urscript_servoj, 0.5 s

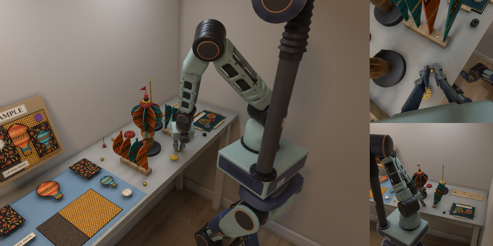R joints -72 39 -38 141 15 -2 56, 373 124 24, 37 -19 -91, -47 -88 0, 14. Torso joints 377. Base. Camera -421 797 794, 64 -57 -52, -65 -76 3
servoj([-1.2641, 0.6755, -0.6650, 2.4566, 0.2649, -0.0321, 0.9730])
rq_move(230)
set_torso([0.377])
set_base([0.000, 0.000, 0.0000])

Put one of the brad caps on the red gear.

servoj([-1.2190, 0.5142, -0.7501, 2.4391, 0.1709, 0.1912, 0.8621])
rq_move(254)
set_base([0.000, 0.000, 0.0001])
